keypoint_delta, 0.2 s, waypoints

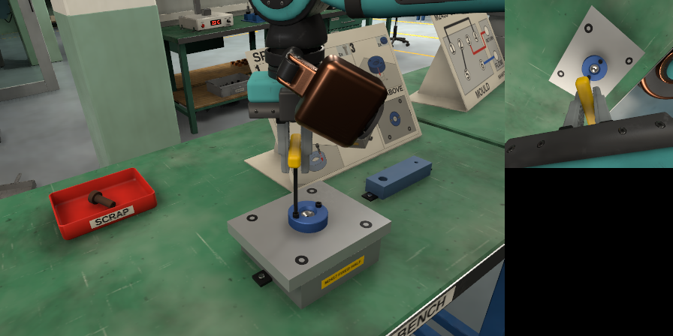R 42 244 451, 0 100 0, 99 0 -14, 15. Camera 422, -3 48 88, 100 7 0

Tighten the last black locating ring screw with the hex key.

R500501499515501492484500512
